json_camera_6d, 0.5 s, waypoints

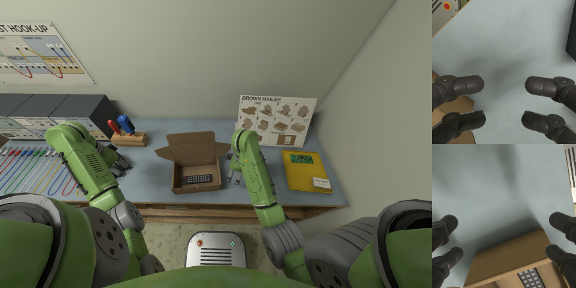R 97 130 708, -1 55 83, -32 79 -52, 88, tips 18 -52 147, 18 52 147, -18 52 147, -18 -52 147. L -410 102 662, 13 49 86, -77 -49 40, 34, tips 18 25 131, 18 -25 131, -18 -25 130, -18 25 130. Base. Camera 777, 0 -58 -81
{"right": {"position": [0.097, 0.130, 0.708], "rotation": [0.946, 0.273, -0.174, -0.324, 0.788, -0.523], "gripper": 0.088, "thumb": [0.018, -0.052, 0.147], "index": [0.018, 0.052, 0.147], "middle": [-0.018, 0.052, 0.147], "ring": [-0.018, -0.052, 0.147]}, "left": {"position": [-0.410, 0.102, 0.662], "rotation": [-0.622, 0.717, -0.315, -0.771, -0.492, 0.404], "gripper": 0.034, "thumb": [0.018, 0.025, 0.131], "index": [0.018, -0.025, 0.131], "middle": [-0.018, -0.025, 0.130], "ring": [-0.018, 0.025, 0.130]}, "base": [0.000, 0.000, 0.000]}

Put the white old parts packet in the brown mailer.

{"right": {"position": [0.287, 0.140, 0.709], "rotation": [0.629, 0.660, -0.410, -0.777, 0.541, -0.322], "gripper": 0.089, "thumb": [0.018, -0.053, 0.147], "index": [0.018, 0.051, 0.147], "middle": [-0.018, 0.051, 0.147], "ring": [-0.018, -0.052, 0.146]}, "left": {"position": [-0.410, 0.102, 0.662], "rotation": [-0.622, 0.717, -0.316, -0.771, -0.492, 0.403], "gripper": 0.035, "thumb": [0.018, 0.025, 0.131], "index": [0.018, -0.025, 0.131], "middle": [-0.018, -0.025, 0.130], "ring": [-0.018, 0.025, 0.131]}, "base": [0.000, 0.000, 0.000]}
